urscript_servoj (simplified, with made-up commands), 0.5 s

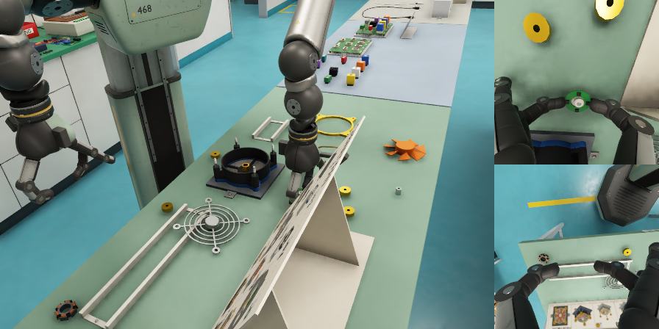R joints 125 79 -127 130 -84 4 26, 368 -385 165, -1 0 -100, -41 91 0, 48, tips 0 -34 129, 23 103 129, 0 32 131, -23 99 132. L joints 96 8 -129 84 -52 10 -78, 539 55 10, -1 -1 -100, 42 -91 1, 32, tips 0 27 129, 23 -97 134, 0 -23 130, -23 -97 134. Torso joints 753. Base. Camera 1059 -462 573, -68 49 -54, 62 78 -8
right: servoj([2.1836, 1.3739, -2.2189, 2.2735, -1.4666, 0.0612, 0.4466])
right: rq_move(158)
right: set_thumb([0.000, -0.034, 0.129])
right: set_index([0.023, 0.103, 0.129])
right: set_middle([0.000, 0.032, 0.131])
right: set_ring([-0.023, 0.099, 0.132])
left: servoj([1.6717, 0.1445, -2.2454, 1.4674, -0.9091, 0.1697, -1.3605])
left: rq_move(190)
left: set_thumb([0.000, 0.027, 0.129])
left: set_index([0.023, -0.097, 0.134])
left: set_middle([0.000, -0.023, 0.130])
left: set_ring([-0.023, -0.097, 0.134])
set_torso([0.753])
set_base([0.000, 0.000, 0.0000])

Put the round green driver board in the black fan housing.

right: rq_move(156)
right: set_middle([0.000, 0.033, 0.131])
right: set_ring([-0.023, 0.103, 0.128])
left: servoj([1.6889, 0.1502, -2.2363, 1.4839, -0.9204, 0.1757, -1.3540])
left: rq_move(225)
left: set_thumb([0.000, 0.024, 0.128])
left: set_index([0.023, -0.083, 0.142])
left: set_middle([0.000, -0.017, 0.129])
left: set_ring([-0.023, -0.086, 0.141])
set_base([0.000, 0.000, 0.0005])
